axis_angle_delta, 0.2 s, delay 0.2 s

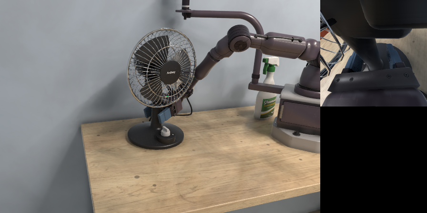R 276 -496 89, 91 -27 -31, -28 -96 -1, 61. Camera 1136 -37 496, -83 -42 -36, -46 89 2

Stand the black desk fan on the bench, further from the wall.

position: 0.2 0.0 0.1; rotation: -0.88 -0.38 0.29 0.5; gripper: 0.0
